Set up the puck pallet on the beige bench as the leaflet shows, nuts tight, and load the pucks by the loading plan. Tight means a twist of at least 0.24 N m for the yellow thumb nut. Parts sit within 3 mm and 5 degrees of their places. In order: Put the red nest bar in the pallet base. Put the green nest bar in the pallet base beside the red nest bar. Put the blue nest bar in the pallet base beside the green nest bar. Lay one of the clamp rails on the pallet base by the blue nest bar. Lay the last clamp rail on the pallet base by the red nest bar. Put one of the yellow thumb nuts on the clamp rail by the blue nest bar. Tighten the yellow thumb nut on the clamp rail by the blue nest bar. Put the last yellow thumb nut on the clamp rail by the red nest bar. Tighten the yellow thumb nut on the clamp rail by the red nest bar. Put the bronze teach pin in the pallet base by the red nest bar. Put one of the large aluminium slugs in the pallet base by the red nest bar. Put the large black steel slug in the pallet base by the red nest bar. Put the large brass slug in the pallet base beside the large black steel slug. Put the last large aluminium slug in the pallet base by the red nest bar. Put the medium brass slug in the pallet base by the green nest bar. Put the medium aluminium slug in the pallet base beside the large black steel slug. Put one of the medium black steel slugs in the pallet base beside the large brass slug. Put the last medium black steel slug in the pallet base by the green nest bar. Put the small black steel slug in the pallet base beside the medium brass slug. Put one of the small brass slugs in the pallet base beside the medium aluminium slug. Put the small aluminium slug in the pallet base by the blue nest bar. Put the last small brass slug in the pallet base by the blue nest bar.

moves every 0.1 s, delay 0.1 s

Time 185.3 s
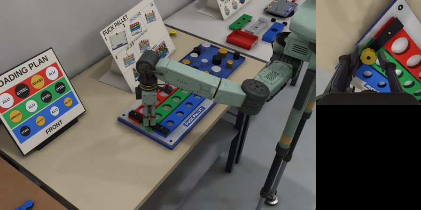C541 R494727494501600500490500600045e580685474

hold
R500500500500492500500
R500499500500479500500
R500499500500465500500
R500499500500453500500
R500500500500447500500
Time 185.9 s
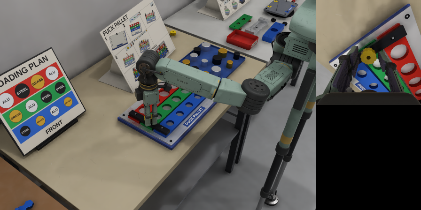C541 R494727495501600500453500588045e580684474

R500500500500445500500
R500500500499444500500
R500500500499445500500
R500500500500445500500
R500500500500445501500
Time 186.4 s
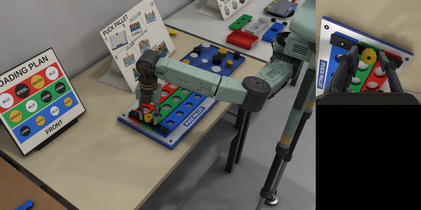C541 R494727495501600500400501506045e580681474

R500500500500444500500
R500500500500444500500
R500500500500445500500
R500500500500444500500
R500500500500445500500
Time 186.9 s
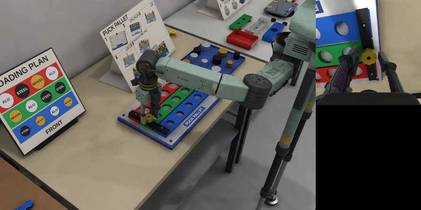C541 R494727495500600500445500416045e581678475

R500500500500445500500
R500499500499443500500e501496501
R500500500500445500500
R500500500500445500500
R500500499500444500500
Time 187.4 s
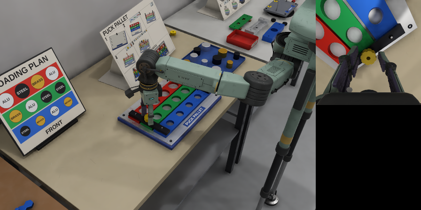C541 R494727495500600500544500410045e582675475

R500500500500444500500
R500500500500444500500
R500500500500444500500
R500500500500444500500
R500500500500444500500
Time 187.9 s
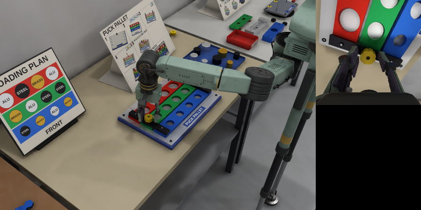C541 R494727495500600500600500493045e582671476

R500500500500444500500
R500499500500449500500
R500500501500459500500
R500500500500472500500
R500500500500488500500
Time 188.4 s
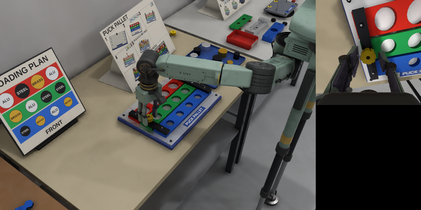C541 R494727495500600500568500573045e583666478

R500500500500497500500
R500500500
hold
R500500500500500500476
hold
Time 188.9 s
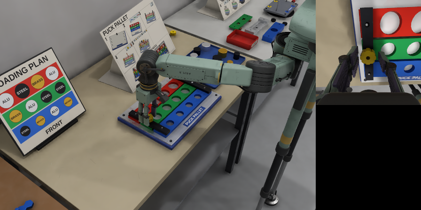C541 R494727495500600500563500577044e583666478

hold
hold
hold
hold
hold
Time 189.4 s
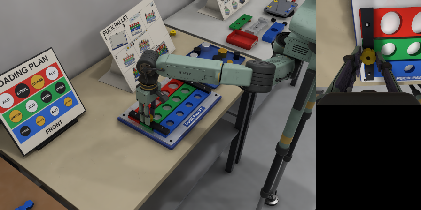C541 R494727495500600500563500578031e583666478

hold
R501500500500507500500
R501500500500520500500
R501500500500534499500
R501500500500545500500
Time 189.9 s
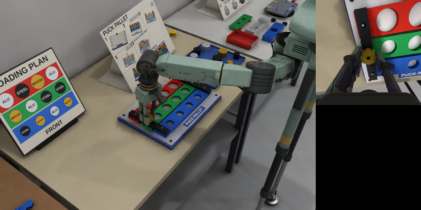C541 R494727495500600500586500550031e583667478

R501500500500552500500
R501500500500554499500
R501500500500554500500
R501500500500554500500
R501500500500553500500
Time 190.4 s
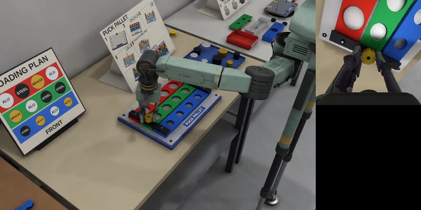C541 R494727495500600500589500455031e582672476

R501500500500553500500
R501500500500554500500
R501500500500553500500
R501500500500554500500
R501500500500554500500
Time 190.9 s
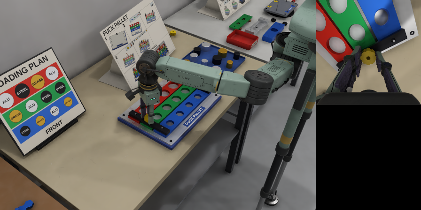C541 R494727495500600500520500402031e582676475

R501500500500553500500
R501500500500553500500
R501500500500553500500
R501500500500554500500
R501500500500555500500
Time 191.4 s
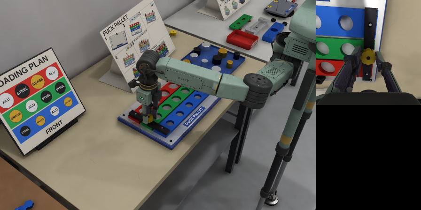C541 R494727495500600500429500430031e581679474

R501500500500554500500
R501500500500553499500
R501500500500554499500
R501500500500553500500
R501500500500553500500
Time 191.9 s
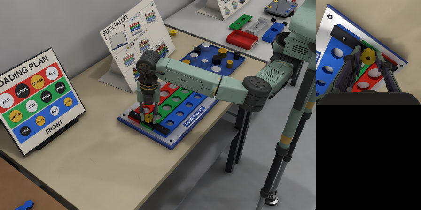C541 R494727495500600500402500522031e581682474

R501500500500554499500
R501500500500553500500
R501500500500554500500
R501500500500554499500
R501500500500548500500
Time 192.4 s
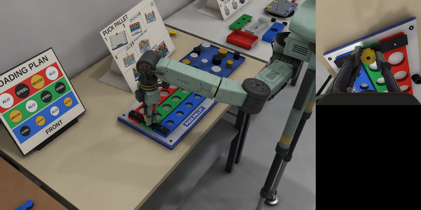C541 R494727495500600500466500594031e580684474

R501500500500540500500
R501500500500527499500
R501500500500513500500
hold
hold
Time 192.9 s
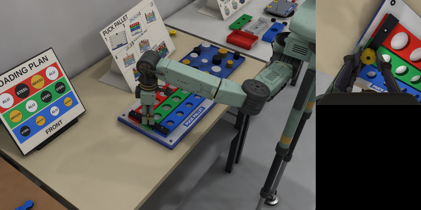C541 R494727495500600500507500600031e580685474

R501500500500500499514
hold
R500500500500499500500
hold
R500500500500497500500
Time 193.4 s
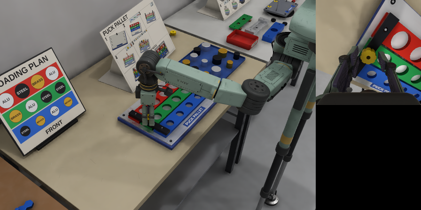C541 R494727494500600500507500600045e580685474

R500500500500486500500
R500500500500472500500
R500500500500459500500
R500500500500450500500
R500500500500446500500e500500500
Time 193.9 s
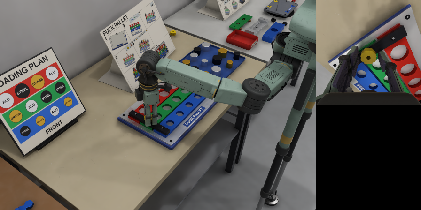C541 R494727495500600500451500587045e580683474

R500500500500444500500
R500500500500444500500
R500499500500445500500
R500500500500444500500
R500500500500444500500
